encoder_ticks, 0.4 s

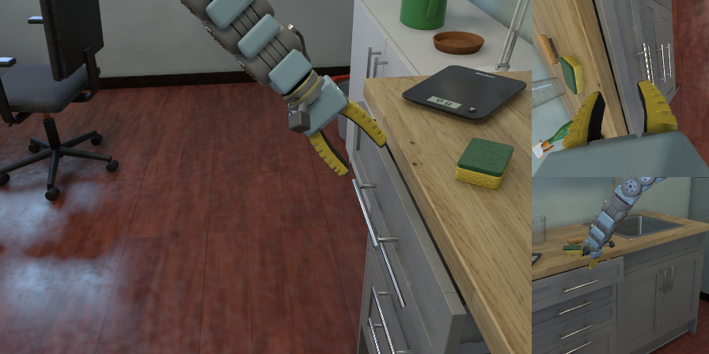R joints 1 30 29 -13 -85 -9 17, 470 -546 168, -14 -65 -74, -4 75 -66, 56. Torso joints 413. Base. Camera -261 -378 601, 84 -1 -54, -3 -100 -3
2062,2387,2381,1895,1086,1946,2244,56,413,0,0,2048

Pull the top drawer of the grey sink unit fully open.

1925,2371,2457,1888,784,1964,2555,51,413,0,0,2048
